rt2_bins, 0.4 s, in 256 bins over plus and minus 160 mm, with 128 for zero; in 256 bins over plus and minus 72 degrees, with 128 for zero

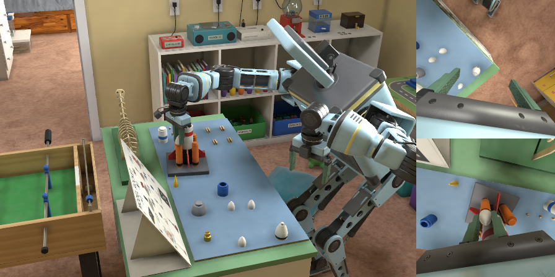R 659 -232 152, -1 -1 -100, 23 -97 1, 25. L 421 301 239, 0 0 -100, -40 92 0, 110. Base. Camera 1272 1357 1096, -37 -79 -48, -91 42 0

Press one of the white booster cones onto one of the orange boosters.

0 129 128 118 128 128 128 255 128 128 128 128 128 128 0 128 128 128
